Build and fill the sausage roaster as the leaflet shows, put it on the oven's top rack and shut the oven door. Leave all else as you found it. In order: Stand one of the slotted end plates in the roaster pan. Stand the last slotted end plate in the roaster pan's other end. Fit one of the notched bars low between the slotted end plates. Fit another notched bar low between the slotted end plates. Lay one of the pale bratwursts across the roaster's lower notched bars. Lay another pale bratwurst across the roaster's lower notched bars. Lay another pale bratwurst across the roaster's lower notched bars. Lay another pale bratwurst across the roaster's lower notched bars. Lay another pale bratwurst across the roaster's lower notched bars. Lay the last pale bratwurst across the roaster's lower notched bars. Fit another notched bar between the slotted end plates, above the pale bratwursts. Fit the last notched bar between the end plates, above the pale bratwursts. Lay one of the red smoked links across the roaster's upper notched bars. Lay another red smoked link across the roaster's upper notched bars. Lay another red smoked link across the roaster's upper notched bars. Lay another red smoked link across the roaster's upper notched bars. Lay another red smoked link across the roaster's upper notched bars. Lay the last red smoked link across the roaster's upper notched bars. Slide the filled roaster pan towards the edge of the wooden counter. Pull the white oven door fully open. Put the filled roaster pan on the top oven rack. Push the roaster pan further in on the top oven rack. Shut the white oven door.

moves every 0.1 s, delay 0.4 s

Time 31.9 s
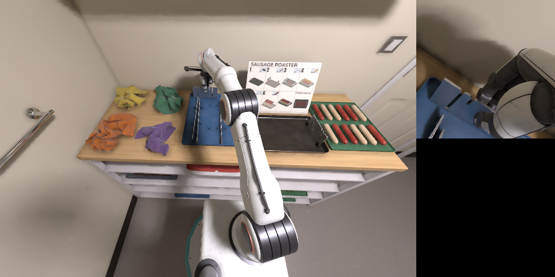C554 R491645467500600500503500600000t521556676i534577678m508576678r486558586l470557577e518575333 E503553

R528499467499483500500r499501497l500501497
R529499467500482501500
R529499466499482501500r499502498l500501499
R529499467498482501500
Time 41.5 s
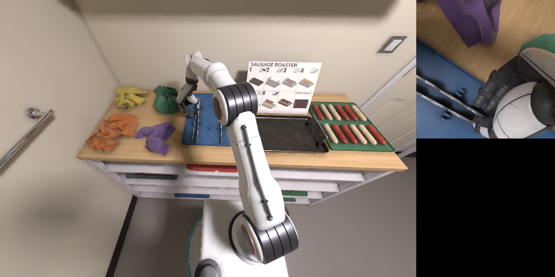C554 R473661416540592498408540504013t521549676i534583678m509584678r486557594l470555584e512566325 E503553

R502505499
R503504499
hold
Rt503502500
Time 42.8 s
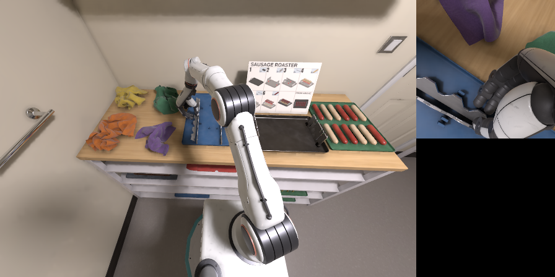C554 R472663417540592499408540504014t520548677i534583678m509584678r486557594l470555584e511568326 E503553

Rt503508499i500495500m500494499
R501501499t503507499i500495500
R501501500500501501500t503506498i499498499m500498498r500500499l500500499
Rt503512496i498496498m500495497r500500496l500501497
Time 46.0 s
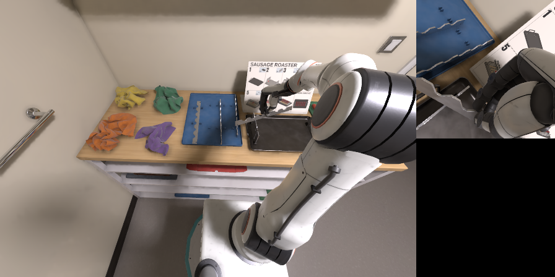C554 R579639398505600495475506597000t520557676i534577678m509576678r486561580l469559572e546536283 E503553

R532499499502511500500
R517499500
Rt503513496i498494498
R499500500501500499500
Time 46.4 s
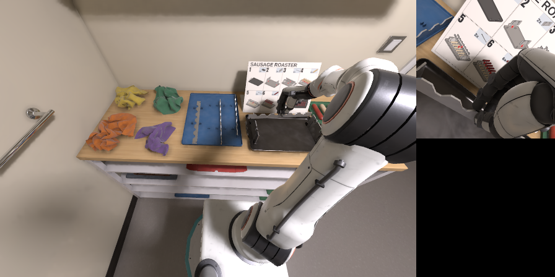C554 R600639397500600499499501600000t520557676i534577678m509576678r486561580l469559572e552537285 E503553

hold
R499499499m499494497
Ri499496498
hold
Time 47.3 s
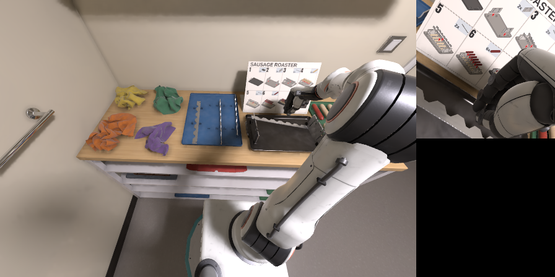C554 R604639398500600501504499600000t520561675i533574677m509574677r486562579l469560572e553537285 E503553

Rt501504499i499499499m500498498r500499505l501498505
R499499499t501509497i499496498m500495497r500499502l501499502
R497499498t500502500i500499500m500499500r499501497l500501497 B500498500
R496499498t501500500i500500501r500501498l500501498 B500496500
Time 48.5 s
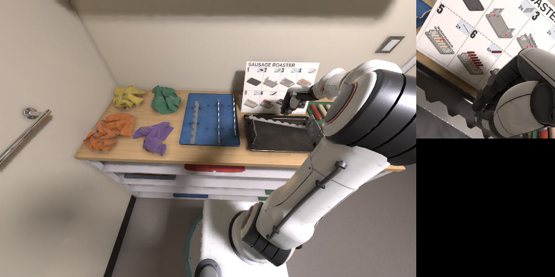C554 R599639397500600501504499600000t521560676i534575677m509574678r486559585l470557577e550536283 E503553

R485500498499500500500 B501485501
R485499498 B501484501
R485499499 B501484501
R485499498 B501484501
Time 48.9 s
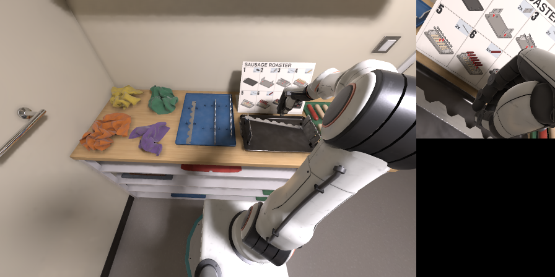C554 R594639397500600501504499600000t521560676i534575677m509574677r486559586l469557577e548535281 E503553

R486499498500501500500 B501485500
R486499499 B501486500
R487500498 B501486501
R488499499 B501487501
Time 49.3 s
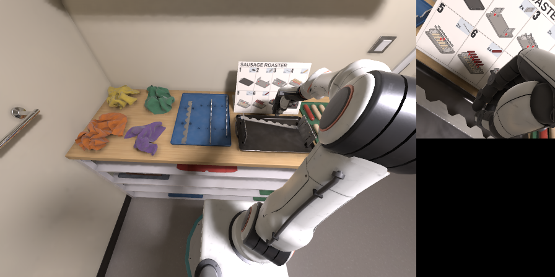C554 R587639397500600500504500600000t521560676i534575677m509574678r486559586l469557577e545535279 E503553

R489499499 B501488501
R490499499 B501490500
R492499499 B501492500
R494499499 B501493500
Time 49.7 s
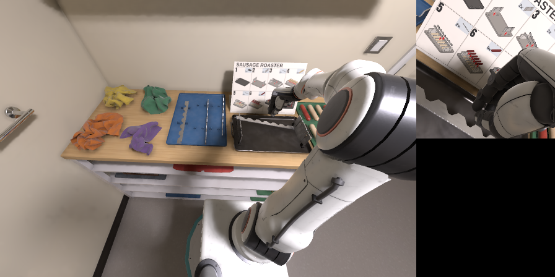C554 R581639397501600500505500600000t521560676i534575677m509574678r486559586l469557577e543534278 E503553

R495499499 B500495501
B500497500
R498499499
hold
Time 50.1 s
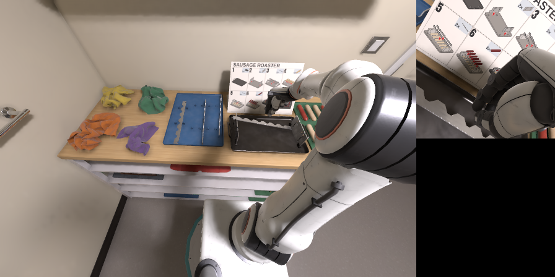C554 R578639396500600500505500600000t521560676i534575677m509574678r486559586l469557577e542534276 E503553

hold
hold
R500502502495499502500
R499505505489498503500t500497500i500503500m500503500r500499502l501499502
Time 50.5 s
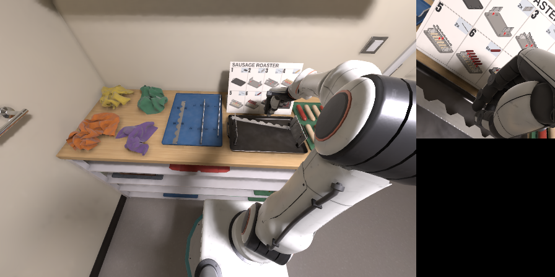C554 R577639396500600500505500600000t521560676i534575677m509574678r486559586l469557577e542533276 E503553

R499508508485497504500t500489501i501511501m500511500r500500503l501498504
R500508508483497505500t500484501i500513500m500513500r499501505l501499506
R500509508482497505500t500486500i500512500m500513500r500500503l500500505
R499509508483497505500t500493500r500500503l500500503
R499509508483497505500r500499502
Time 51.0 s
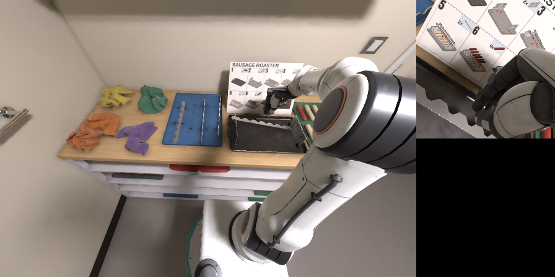C554 R577641397497599489503511599000t521558676i533576677m509576678r486558587l470556579e545536285 E503553

R499509507483497505500
R499510508483497505500r500499501
R499510508483497505500r500499501
R499511508483497505500
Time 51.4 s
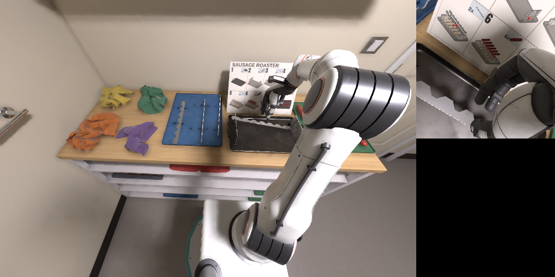C554 R576645400491592463497537593027t521543676i534590678m509591678r486559592l469556584e552545303 E503553

R498511507483497505500
R498509506485497504500
R499507504488498504500
R499503501
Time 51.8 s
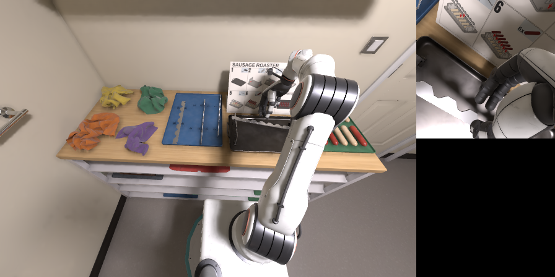C554 R576648402486579440489559580027t521542677i534591678m509591678r486557593l470555585e558561321 E503553

R499501499
hold
hold
R499504494
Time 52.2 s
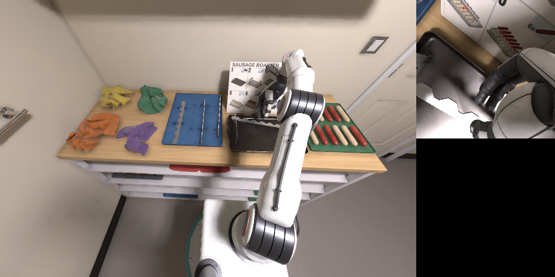C554 R575652404484565426483573567027t521542677i534591678m509591678r486557594l470555585e561578332 E503553

R498508488499500500500
R497509485
R498509487
R498507488
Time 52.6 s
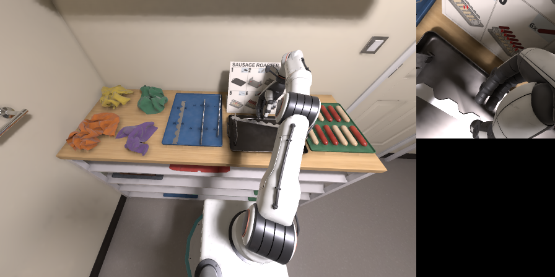C554 R575652403484565425483573566027t521542677i534591678m509591678r486557593l470555585e561577332 E503553

R499504491
R499504493
Rm500501501
hold
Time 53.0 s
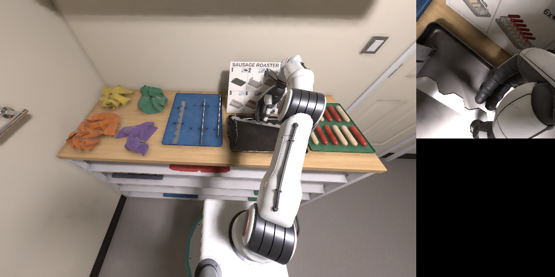C554 R574656398484564425483573566027t521542677i534591678m509590677r486557594l470555585e560572329 E503553

Rm499502501
Rt500503500i500499500m500498500
Rt500505500i500496500m500495500
R500499498t500505500m500495500
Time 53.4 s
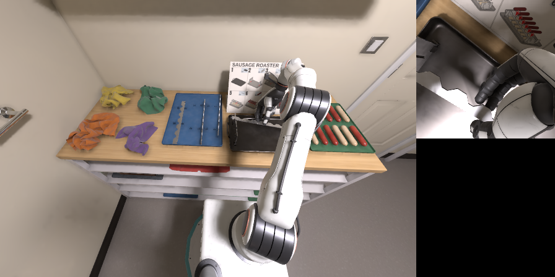C554 R574657396484564425483573566026t521542677i534591678m509590678r486557594l470555585e560570327 E503553

R500498498t500505500i500496500m500495500
R501497498t500504500i500496500m500495500
R501497498t500504500i500496500m500495500
Rt500504500i500496500m500499499
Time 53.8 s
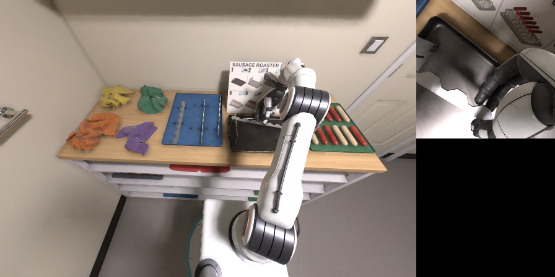C554 R573657396484564425483573566017t522547677i534587678m509585678r486557594l470555585e560570327 E503553

R500498498t500504500i500496500
R500498498t500504500i500496500m500501500
R500497498t500504500i500495500
R500497498t499504500i500501500
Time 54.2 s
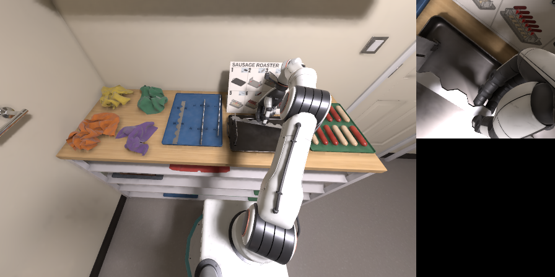C554 R574656396484564425483573566009t522552677i534583678m509581678r486557594l470555585e560570327 E503553

R500498497t500501500i499499500m500499500
R500498497t500507497i499496498m500496498r500500498l501500498
R499494499501501500500t501512495i498491497m499493497r500500496l501501496
R498491500503503499500t502516494i498489496m499492496r500500496
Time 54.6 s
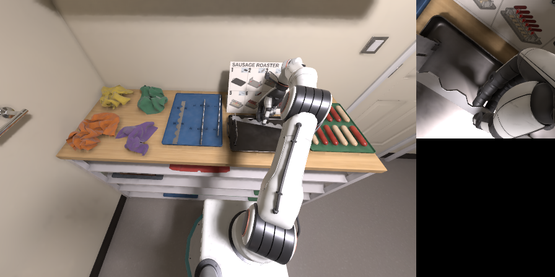C554 R574656395484564425483573566004t522556677i534580678m509582678r486557594l470555585e560569327 E503553

R497489499506504498500i498491497r500500496l501501496
R497487498509504497500r500500496l501501497
R497486498511504496500r500501496l501501497
R498488498513503496500r500501496l500501497
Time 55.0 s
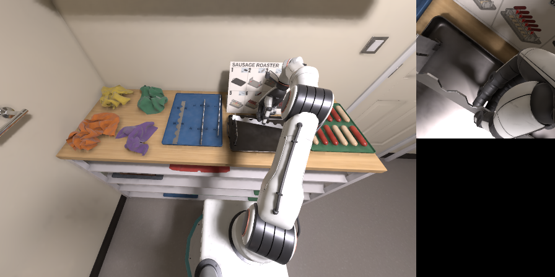C554 R573654395483565426485572567000t521559676i533578678m509580677r486557590l470556581e559567325 E503553

R498488498514502496500r500501496l500501497
R498488497514502495500
R498488497514502495500r499501497l500501497
R498489497514502496500
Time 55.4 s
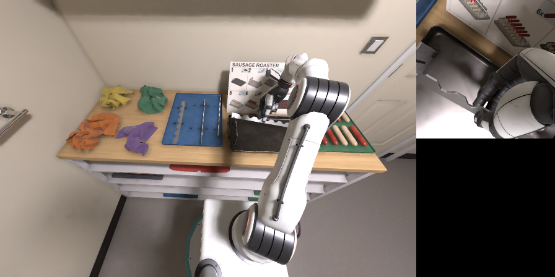C554 R572650395483577438492561579000t521559676i533578678m508580677r486558585l470558577e556555315 E503553

R498489497514502496500r500502498l500501498
R499490497513502495500
R499491497513502495500r500502498
R499493496514501496500
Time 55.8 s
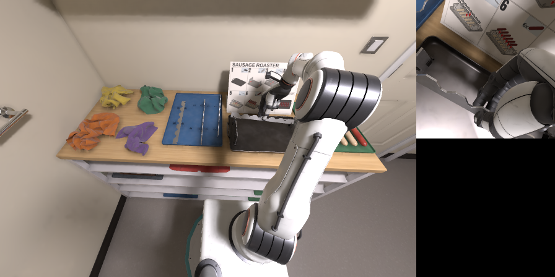C554 R572646396487589456498544590000t521559676i533578678m508580677r486559581l469559573e551544301 E503553

R500493496514500496500
R500493497514500496500
R500493497514501496500
R502495496512501496500
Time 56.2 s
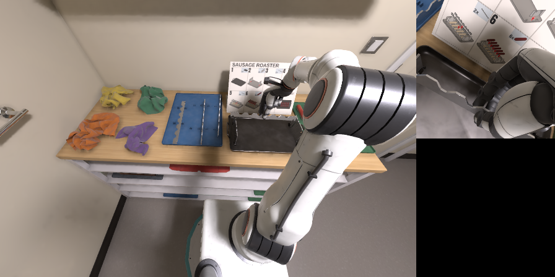C554 R572643396493597476503525597000t521559676i533578678m508580677r486561579l469559572e546537288 E503553

R509498496509501497500
R515501497
R512501499501500500500
R503500500
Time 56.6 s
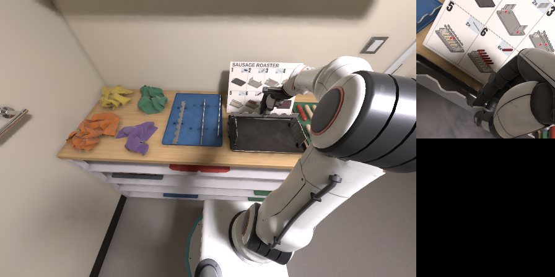C554 R573640396499600496505505600000t521559676i533578678m508580677r486561579l469559572e542534278 E503553

hold
hold
R500501498502501499500
R499502497504501500500
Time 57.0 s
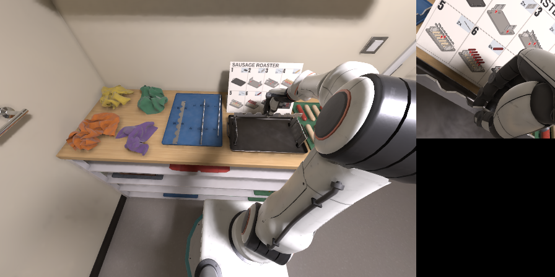C554 R577641396500600499505501600000t521559676i533578678m508580677r486561579l469559572e542534277 E503553

R499502497505501500500
R500502498504502500500
R499503498504502500500
R499504497504501500500
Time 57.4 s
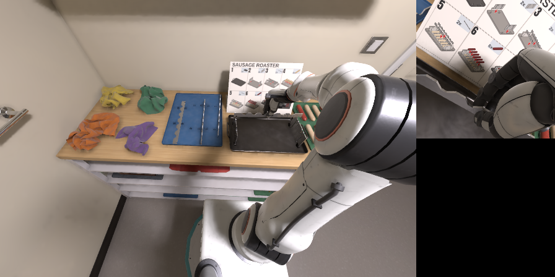C554 R576641396500600502506498600000t521559676i533578678m508580677r486561579l469559572e542533276 E503553

R500506497503501500500
R500509498
R500515499
R500522500
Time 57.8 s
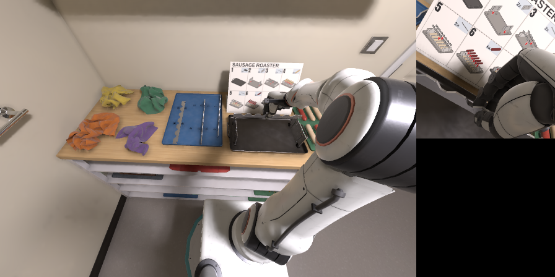C554 R576643395500600508508492599000t521559676i533578678m508580677r486561579l469559572e541533274 E503553

R500526500
R500526499
R500525499
R500521499
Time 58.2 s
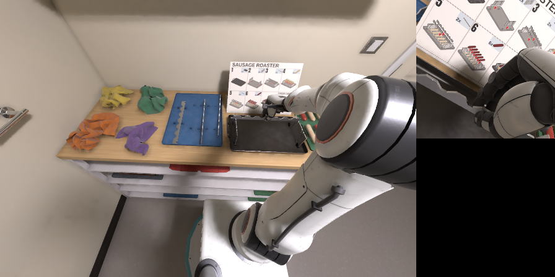C554 R576652395500600509509491599000t521558676i533578678m508580677r486561579l469559572e542534277 E503553

R500516499
R500510499
R500505499
Rm500495498
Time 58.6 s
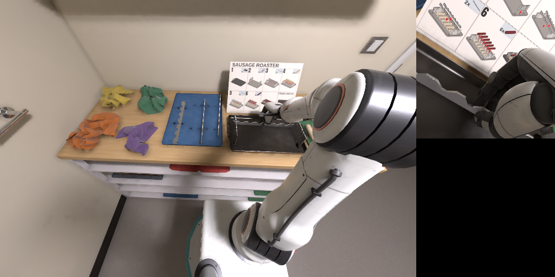C554 R576662395500600509509491599000t521558676i533578678m508579677r486561579l469559572e545535283 E503553

hold
hold
Rt501508497i499496498m500497499
R499500499t499500500i500499500m499500500
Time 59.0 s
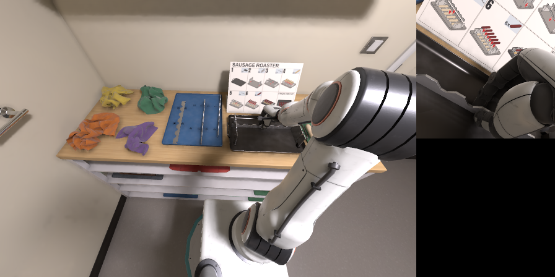C554 R577664395500600509509491599000t521559676i533578678m509579677r486561579l469559572e546536285 E503553

R499499499t500499500i500501500m500501500
Rt500498500i500502500m500502500
Rt500498500i500502500m500502500
R500496499t500498500i500503500m500503500
R500482499t500490500i500508500m500508500r500498505l501497503
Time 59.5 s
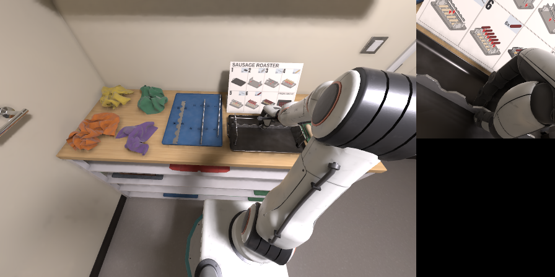C554 R576664395500600509509491599002t521557676i533579678m508581677r486561579l469559572e546536284 E503553

R500467500t501484500i500513500m500514500l501496505
R500459499t501485501m500511501r500496506l501497508
R500459499m500505501r500498507
R500462499i500502500r500499506l501499504
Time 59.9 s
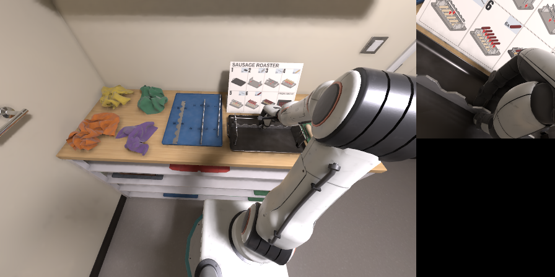C554 R576661395500600509509491599010t521553676i533584678m509585677r486560581l469559573e545535282 E503553

R501467499t500499500r500501505l500500503
R501482499r500500503
R501493500r500500503l500500502
Rl501500502
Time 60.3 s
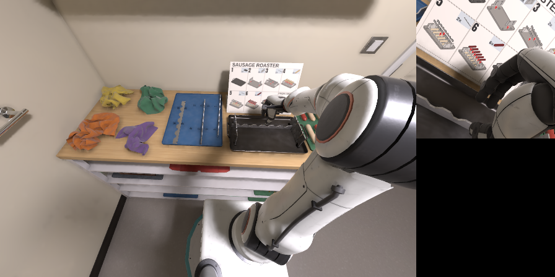C554 R576642395501600510509490599036t522538677i533595678m509595678r486557590l470555582e541533273 E503553

hold
hold
hold
Rt500498500i500503501m500499499
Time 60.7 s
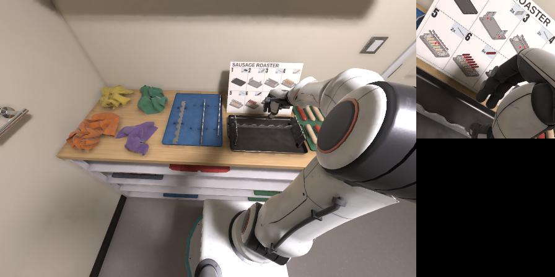C554 R576639395500600509509491599036t522538677i533595678m509595678r486557593l470555584e540532271 E503553

Rt499487502i498516503m499488492
Rt500470503i496530503m499473469
Rt500458500i493538500m499472448
Rt501466498i492535496m498485446
Rt500476495m501494464
Rt500489497i497510497m501498489
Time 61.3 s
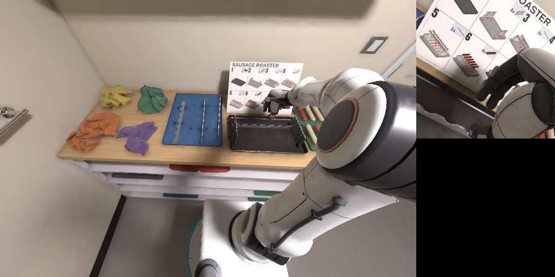C554 R576639395500600509509491599045t521530678i532606680m508586671r486557594l470555585e540532271 E503553

Ri498503499m501498494
Ri498501500
R490499501500497500500t500508501i498495501m501500496
R474499503500491500500t500514502i499489502
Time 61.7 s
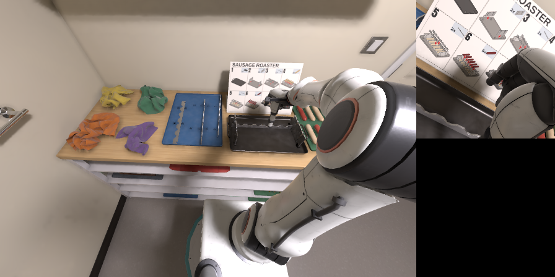C554 R576639395500600509509491599097t522487676i524647677m508563610r486557594l470555585e540532271 E503553

R461499505500486499500t500515501i500488501
R453498507499483499500t500512500i500493499
R450498507499482500500t500510500
R449498507499481500500t500511500i500494499
